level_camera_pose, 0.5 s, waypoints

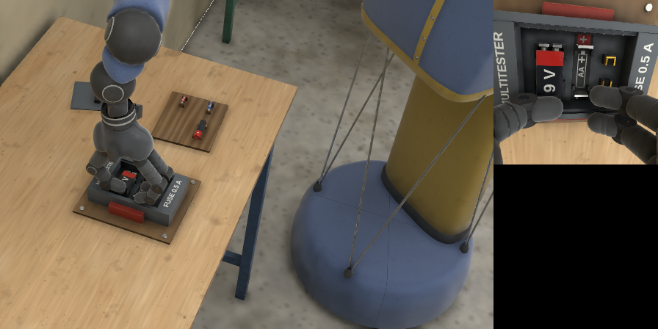R -94 1196 1025, 13 99 -8, 94 -15 -31, 25, tips 0 -24 158, 15 23 160, -15 23 161. Base. Camera 1243, 8 73 68, 99 -10 0
R476799506513599492594485469025t500500500i500500500m500500500 B500500500

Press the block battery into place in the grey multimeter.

R477798507511599493594487469026t500499500
